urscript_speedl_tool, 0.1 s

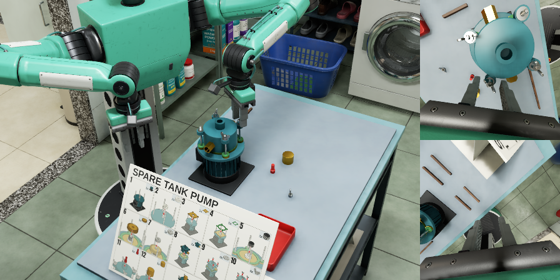R -243 863 1097, -1 100 0, -91 -1 -42, 32. L 54 905 1260, 0 100 0, -43 0 90, 38. Base. Camera 1123, -2 61 79, 100 4 0

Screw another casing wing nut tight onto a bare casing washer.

speedl(in_tool([0.000, 0.000, 0.000, 0.00, 0.00, 0.00]), a=5) # right
rq_move(182) # right
speedl(in_tool([-0.002, -0.003, 0.007, 0.02, 0.00, -0.35]), a=5) # left
rq_move(168) # left
set_base([0.000, 0.000, 0.00])
